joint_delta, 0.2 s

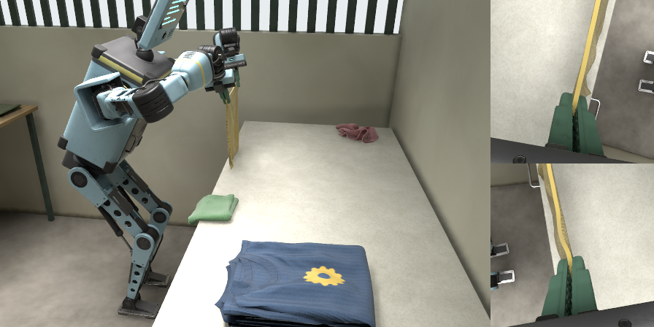R joints 134 47 -78 114 107 -76 -22, 468 -112 1100, 19 45 -87, 98 0 21, 3. L joints 120 44 -60 114 98 -98 -20, 470 155 1094, 21 -28 -94, -98 1 -22, 3. Torso joints 385. Base. Camera 722 -1649 1540, -11 90 -41, 99 12 0

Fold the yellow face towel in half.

R493499497497495503495497 L494499497494497502494497
